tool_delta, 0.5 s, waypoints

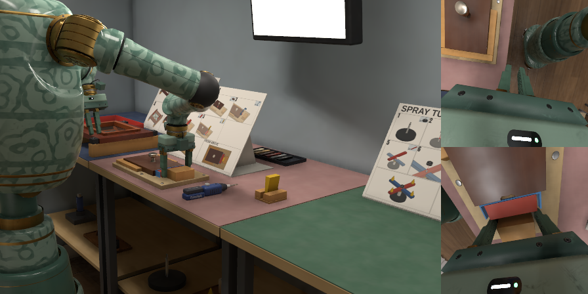R -137 455 1591, -2 100 0, 79 2 61, 79. L -421 351 1718, 22 93 -31, -83 1 -56, 15. Base. Camera 486, 0 23 97, 100 -1 0

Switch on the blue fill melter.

R498500497500500500500 B500500500
